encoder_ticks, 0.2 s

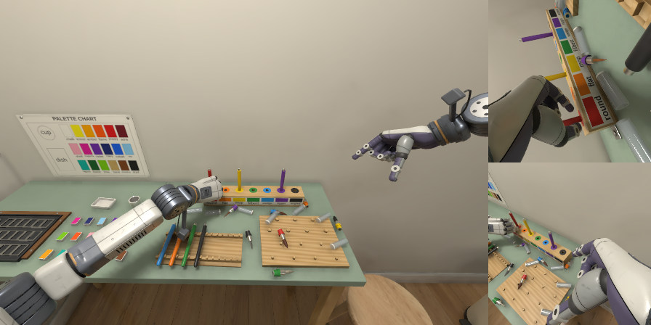R joints 90 65 -75 76 122 -73 7, 588 -330 260, -26 56 -79, 95 31 -9, 72, tips 15 -12 123, 15 106 124, 6 44 74, -10 40 66, -21 39 60. L joints 48 36 -55 93 35 -34 -45, 708 126 68, 84 15 -52, -19 98 -2, 10, tips 15 -29 124, 15 -65 125, 6 -43 70, -10 -41 64, -22 -40 58. Torso joints 627. Base. Camera 139 1 559, 84 1 -55, 1 -100 0
3076,2783,1193,2915,3432,1217,2128,72,15,-12,123,15,106,124,6,44,74,-10,40,66,-21,39,60,2597,2453,1426,3101,2446,1660,1539,10,15,-29,124,15,-65,125,6,-43,70,-10,-41,64,-22,-40,58,627,0,0,2048

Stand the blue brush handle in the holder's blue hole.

3076,2782,1193,2915,3431,1217,2128,72,15,-12,123,15,106,124,6,43,75,-10,40,66,-21,39,60,2638,2501,1400,3143,2607,1594,1516,11,15,-28,124,15,-65,126,6,-43,72,-10,-41,66,-22,-40,58,627,0,0,2048
